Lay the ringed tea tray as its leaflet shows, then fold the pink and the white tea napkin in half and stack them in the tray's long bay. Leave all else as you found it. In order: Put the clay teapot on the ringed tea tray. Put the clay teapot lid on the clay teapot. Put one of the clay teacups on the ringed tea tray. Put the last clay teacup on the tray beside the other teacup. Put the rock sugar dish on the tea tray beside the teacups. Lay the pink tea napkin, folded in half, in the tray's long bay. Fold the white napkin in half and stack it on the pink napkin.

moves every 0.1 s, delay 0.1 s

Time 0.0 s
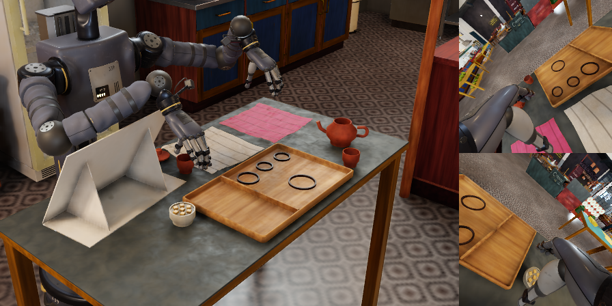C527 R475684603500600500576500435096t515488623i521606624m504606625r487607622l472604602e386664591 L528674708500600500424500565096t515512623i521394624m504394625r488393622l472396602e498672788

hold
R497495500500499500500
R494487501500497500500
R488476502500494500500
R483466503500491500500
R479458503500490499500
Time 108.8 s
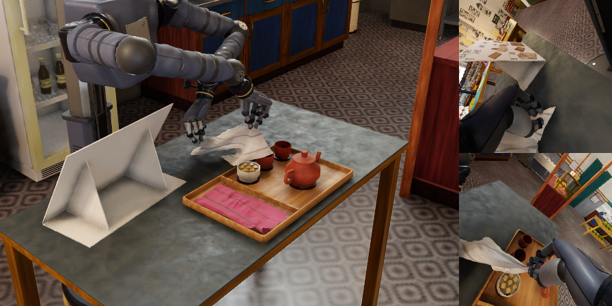C527 R519678644500600500572500569000t517541623i526551626m506553623r490543556l478542551e445603578 L475711685520597483565500576004t515465624i524448626m507446625r490460566l478461559e509647783

Lt500508500i500485500m500487500
Lt500512500i501480501m500483500
Li500482500
Li500492499
hold
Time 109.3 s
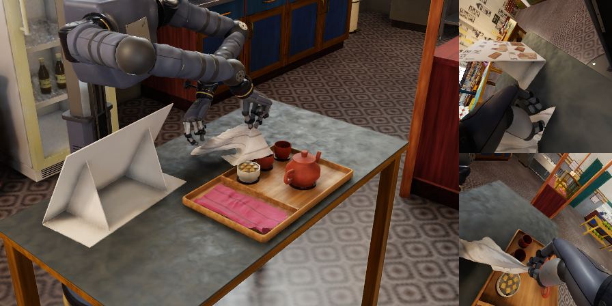C527 R519678644500600500572500569000t517541623i526551626m506553623r490543556l478542551e445603578 L475711685520597483565500576029t515475624i524431627m507431625r490460566l478461559e509647783

hold
hold
Lt500501500i500499500m500499500
L500503499t500504500i500495500m500496500
L500508498
L500514497
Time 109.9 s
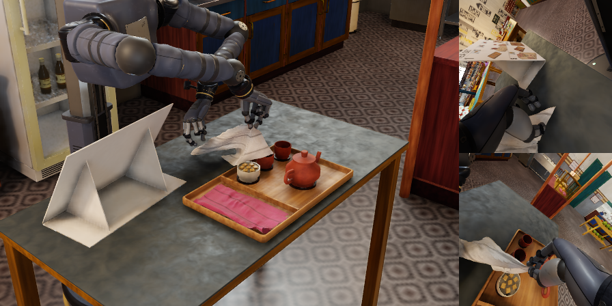C527 R519678644500600500572500569000t517541623i526551626m506553623r490543556l478542551e445603578 L475712684520597483565500576036t515479624i524427626m507427625r490460566l478461559e508648782

L501517497
L500516497
L500512498
L500507499
L500503499
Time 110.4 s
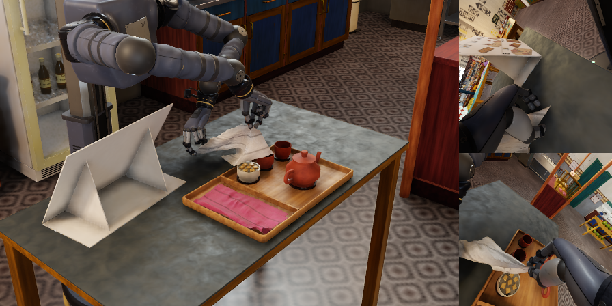C527 R519678644500600500572500569000t517541623i526551626m506553623r490543556l478542551e445603578 L475719683520597483565500576039t515480624i524426626m507427625r490460566l478461559e507651781

hold
Lt500497500i500503500m500502500
Lt500494500i500506500m500505500
Li500506500
Lt500495500i500506500m500505500
Lt500496500i500506500m500505500
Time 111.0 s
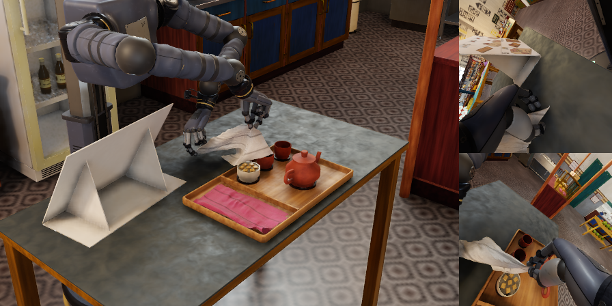C527 R519678644500600500572500569000t517541623i526551626m506553623r490543556l478542551e445603578 L475719683520597483565500576028t515475624i524432626m507431625r490460566l478461559e507651780

Lt500496500i500506500m500505500
Lt500496500i500507500m500505500
Lt500496500i500507500m500505500
Lt500496500i500507500m500505500
Lt500496500i500507500m500506500
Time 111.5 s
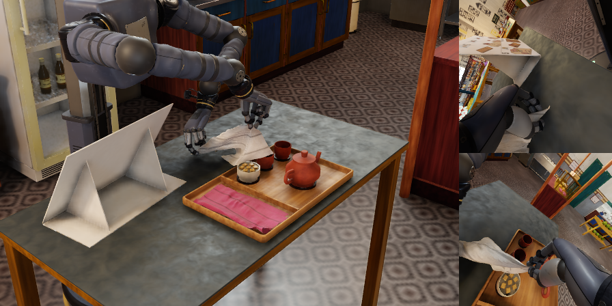C527 R519678644500600500572500569000t517541623i526551626m506553623r490543556l478542551e445603578 L475719683520597483565500576015t515469624i524441626m507438626r490460566l478461559e507651780

Lt500496500i499507499m500506500
Lt500495500i499508499m500506500
Lt500495500i499507498m500506499
L500500500t500495500i500507498m500507499
Lt500495499m499507499
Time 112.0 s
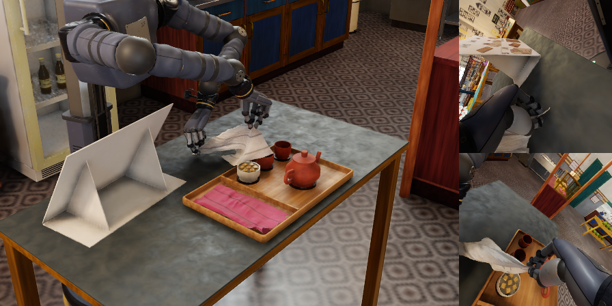C527 R519678644500600500572500569000t517541623i527551626m506553623r490543556l478542551e445603578 L475719683520597483565500576002t515464625i524449626m507446626r490460566l478461559e507651780

Lt500493499i499503499
Li498501499m499506499
Lt500493498i498504499m500504498r500500499
Lt501485495i497509497m499508496r500500497l501500498
Lt502478491i496513495m499511493
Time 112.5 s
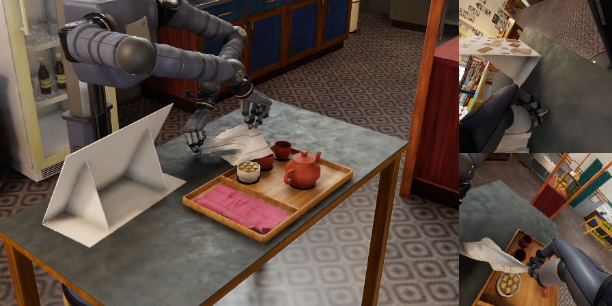C527 R519678644500600500572500569000t517541623i527551626m506553623r490543556l478542551e445603578 L475719683520597483565500576000t515462625i525448626m507449627r490460566l478461559e507651780

Lt502477491m499512493r500500497l501499497
L501494501i496512495r500500497
L501485503m497511494l500500498
L501480504r500500497l500500498
L502478503r500500497l500500498
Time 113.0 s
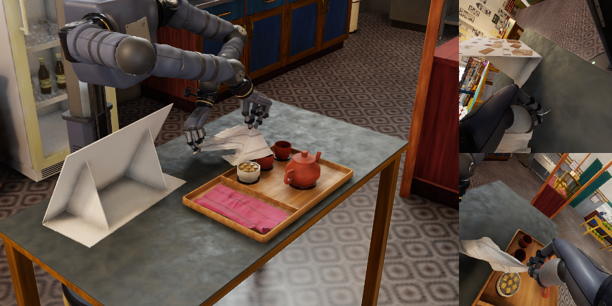C527 R519678644500600500572500569000t517541623i527551626m506553623r490543556l478542551e445603578 L474716684519597484565500576000t516461625i525448626m508450626r491460562l479460556e508649782

L502480500l500499498
L501487499i494516494m497513493r500499497l500499498
Ll500499498
Ll500499498
Lr499499499
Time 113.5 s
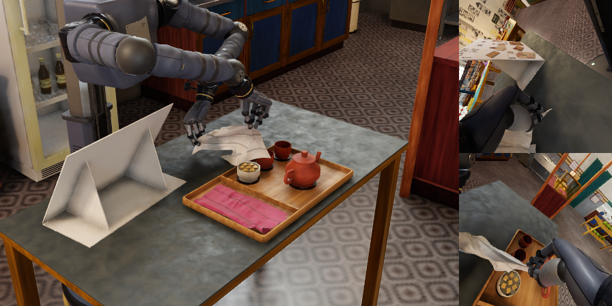C527 R519678644500600500572500569000t517541623i527551626m506553623r490543556l478542551e445603578 L475712685519597484564500576000t517458624i525446627m509449627r491459558l479459552e508648783

Lr499499499l500499499
L501493499
Lr500499499
Lr500498499
hold
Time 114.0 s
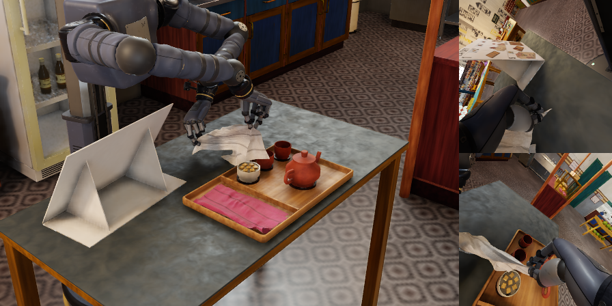C527 R519678644500600500572500569000t517541623i527551626m506553623r490543556l478542551e445603578 L475712685519597484565500576000t517458624i525446627m509449627r490458556l478458551e508648783

hold
hold
hold
hold
hold
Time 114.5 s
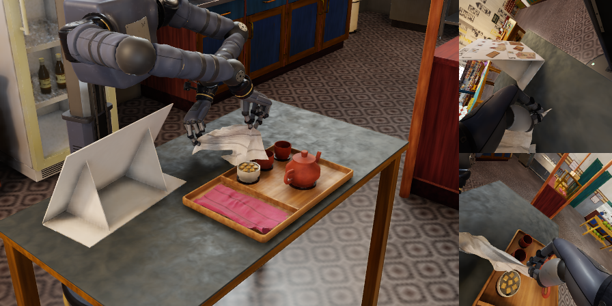C527 R519678644500600500572500569000t517541623i527551626m506553623r490543556l478542551e445603578 L475712685519597484565500576000t517458624i525446627m509449627r490457556l478458551e508648783

hold
R497499504 L498497501500502501500
R492500509 L495500503501503502500
R487500514 L492504506503503503500
R483502517 L489508508504504504500
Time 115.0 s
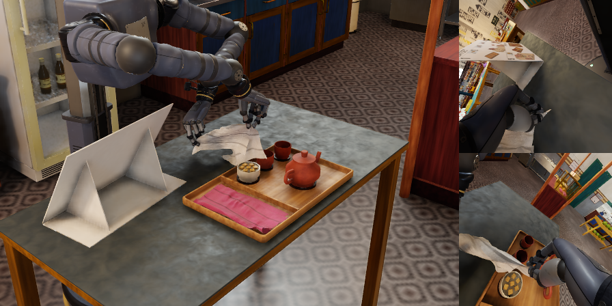C527 R516678647500600500572500569000t517541623i526551626m506553623r490543556l478542551e445602578 L473713686517597485567500575000t516458624i525447627m509450627r490457556l478458551e509647782

R482503519e503491504 L488509509504505504500
R482503520 L487509510504505504500
R482503520 L486508512505505504500
R482503520500501500500 L485507513505506504500
R483503520 L484504514504506504500
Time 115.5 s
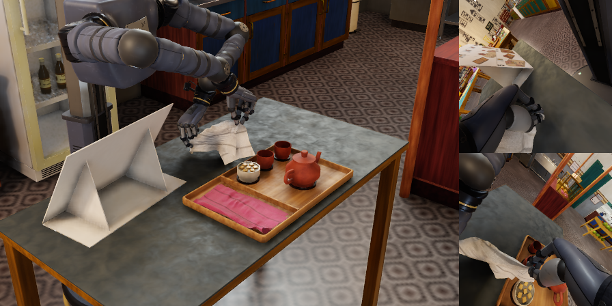C527 R507680657500600500572500569000t517541623i526551626m506553623r490543556l478542551e447600580 L466718692509599491573500568000t516459624i524447626m508450627r490457556l478458551e509647781

R483503520 L483503516504506504500
R483503521 L481502518505506504500
R483502521 L480501519505506504500
R484502519e508504506 L481500517504506504500
R488501514e506503505 L484500514503505503500
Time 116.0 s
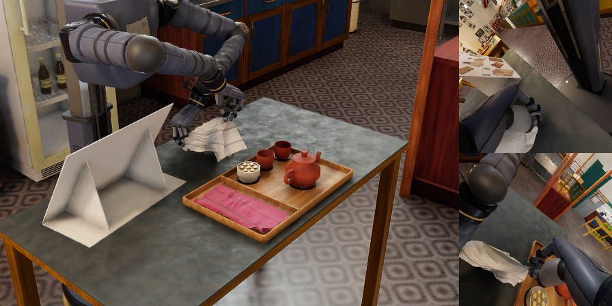C527 R498682667500600500573500569000t516541623i526550626m506553623r490543556l478542551e451603583 L459720699502600498580499559000t514460624i524449626m508452626r490457556l478458551e509647781

R493501508 L489500509
Le501499499
hold
L496499503501500501500
hold
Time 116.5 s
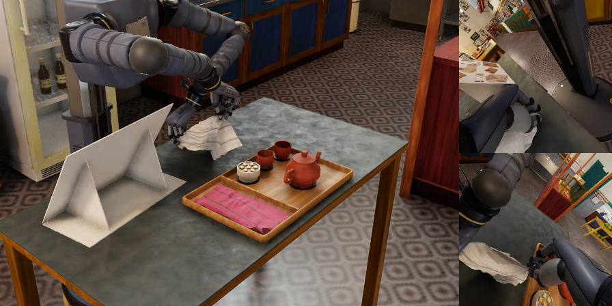C527 R496682670500600500573500569000t516541623i526550626m506553623r490543556l478542551e452605583 L456720701501600499582500557000t514460624i524449626m508452626r490457556l478458551e509647781

hold
R499498501
R498498501
hold
hold
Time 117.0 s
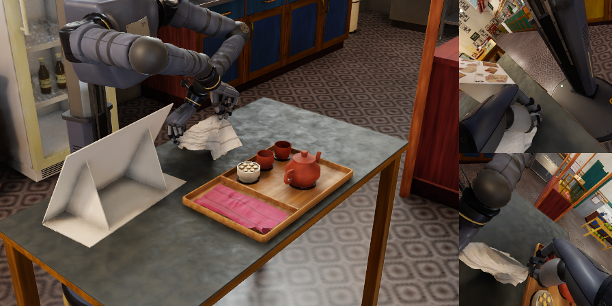C527 R496682670500600500573500569000t516541623i526550626m506553623r490543556l478542551e452604583 L456720702501600499582500557000t514460624i524449626m508452626r490457556l478458551e509647781

hold
hold
hold
R499499501
hold
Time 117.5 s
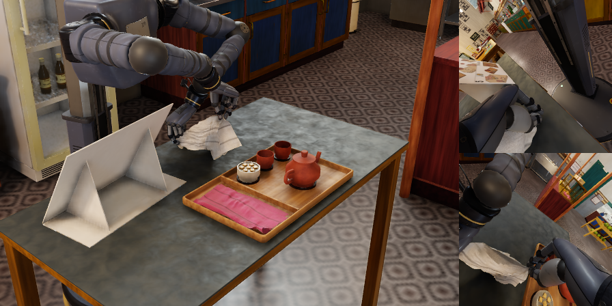C527 R496682670500600500573500569000t516541623i526550626m506553623r490543556l478542551e452604583 L456720702501600499582500557000t514460624i524449626m508452626r490457556l478458551e509647781

R498499503 L495499505
R493499508 L490499510501502501500
R487499514 L485500516501504501500
R484499518 L480499520501505501500
R482499520 L478499522501505501500
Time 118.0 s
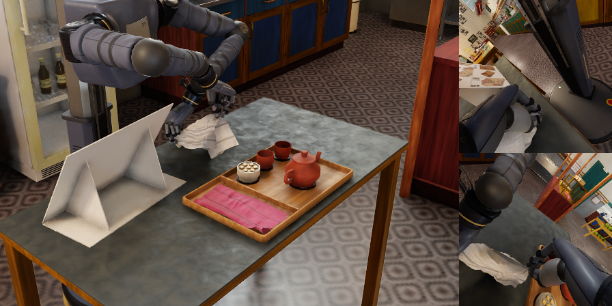C527 R492682675500600500573500569000t516541623i526550626m506553623r490543556l478542551e454607585 L452720706501600499585500553000t514460624i524449626m508452626r490457556l478458551e508647784

R482499520 L478499523501505501500
R482500520 L478499523501505501500
R482500520e513504515 L478499522501505501500
R483499519500499500500e512504515 L478499522501505501500
R484499517e510507513 L480499520500504501500
